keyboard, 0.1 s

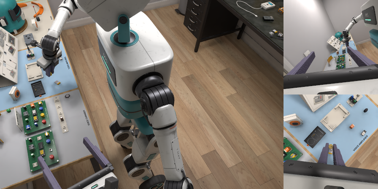R -489 953 904, -30 94 17, 49 0 87, 17. L -209 643 297, -65 7 76, 74 32 60, 128. Base. Camera 1814, 2 78 62, 100 -2 0

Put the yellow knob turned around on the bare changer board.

R> a1 s13 q4 x17
